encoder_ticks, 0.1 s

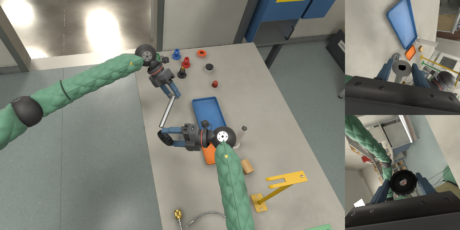R joints 35 54 -32 102 -49 78 26, 703 -266 1002, -19 93 -30, -6 -32 -94, 69. L joints 66 5 -56 62 -88 78 -151, 921 -211 968, -17 -70 -69, -19 -67 72, 49. Torso joints 680. Camera 296 -382 1837, 51 14 -85, 36 -93 7
2452,2661,1679,3209,1488,2934,2338,69,2799,2108,1413,2749,1045,2937,334,49,680

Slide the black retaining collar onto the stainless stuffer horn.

2468,2628,1660,3190,1479,2930,2349,59,2802,2094,1424,2724,1071,2957,283,39,680
